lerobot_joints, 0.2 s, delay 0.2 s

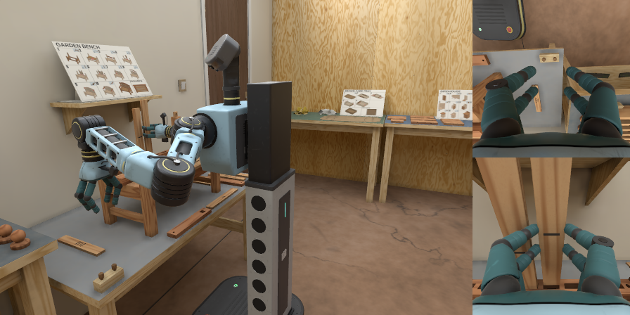R joints 31 22 -40 114 -26 -56 143, 624 -101 382, 100 5 -1, 5 -100 1, 33, tips 19 -24 130, 19 25 131, -19 25 131, -19 -24 131. L joints 111 130 -91 134 -89 110 95, 215 470 295, 0 0 -100, 0 100 0, 43, tips 18 30 131, 19 -30 131, -19 -30 131, -19 30 131. Torso joints 597. Base. Camera -541 947 648, 50 -82 -27, -86 -52 -3
{"right_j1.pos": 31.1, "right_j2.pos": 22.3, "right_j3.pos": -40.2, "right_j4.pos": 113.9, "right_j5.pos": -25.9, "right_j6.pos": -56.4, "right_j7.pos": 143.2, "right_grip.pos": 30, "right_thumb_x.pos": 18.6, "right_thumb_y.pos": -24.3, "right_thumb_z.pos": 130.2, "right_index_x.pos": 18.6, "right_index_y.pos": 25.4, "right_index_z.pos": 130.6, "right_middle_x.pos": -18.6, "right_middle_y.pos": 25.2, "right_middle_z.pos": 130.8, "right_ring_x.pos": -18.6, "right_ring_y.pos": -24.5, "right_ring_z.pos": 130.7, "left_j1.pos": 110.5, "left_j2.pos": 129.7, "left_j3.pos": -90.6, "left_j4.pos": 134.3, "left_j5.pos": -88.6, "left_j6.pos": 110.0, "left_j7.pos": 95.2, "left_grip.pos": 39, "left_thumb_x.pos": 18.3, "left_thumb_y.pos": 29.6, "left_thumb_z.pos": 130.5, "left_index_x.pos": 18.6, "left_index_y.pos": -30.1, "left_index_z.pos": 130.9, "left_middle_x.pos": -18.6, "left_middle_y.pos": -29.9, "left_middle_z.pos": 130.9, "left_ring_x.pos": -18.6, "left_ring_y.pos": 29.6, "left_ring_z.pos": 130.6, "t1.pos": 596.9, "forward.pos": 0.0, "left.pos": 0.0, "turn_left.pos": 0.0}

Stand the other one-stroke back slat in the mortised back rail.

{"right_j1.pos": 29.3, "right_j2.pos": 22.4, "right_j3.pos": -40.1, "right_j4.pos": 113.6, "right_j5.pos": -27.5, "right_j6.pos": -55.0, "right_j7.pos": 144.8, "right_grip.pos": 17, "right_thumb_x.pos": 18.6, "right_thumb_y.pos": -5.4, "right_thumb_z.pos": 123.4, "right_index_x.pos": 18.6, "right_index_y.pos": -5.5, "right_index_z.pos": 117.2, "right_middle_x.pos": -18.6, "right_middle_y.pos": -5.7, "right_middle_z.pos": 117.3, "right_ring_x.pos": -18.6, "right_ring_y.pos": 4.4, "right_ring_z.pos": 118.3, "left_j1.pos": 110.5, "left_j2.pos": 129.7, "left_j3.pos": -90.6, "left_j4.pos": 134.3, "left_j5.pos": -88.6, "left_j6.pos": 110.0, "left_j7.pos": 95.2, "left_grip.pos": 39, "left_thumb_x.pos": 18.3, "left_thumb_y.pos": 28.8, "left_thumb_z.pos": 130.6, "left_index_x.pos": 18.6, "left_index_y.pos": -30.3, "left_index_z.pos": 131.0, "left_middle_x.pos": -18.6, "left_middle_y.pos": -30.2, "left_middle_z.pos": 130.9, "left_ring_x.pos": -18.6, "left_ring_y.pos": 28.9, "left_ring_z.pos": 130.6, "t1.pos": 597.0, "forward.pos": -0.2, "left.pos": 0.1, "turn_left.pos": 0.0}
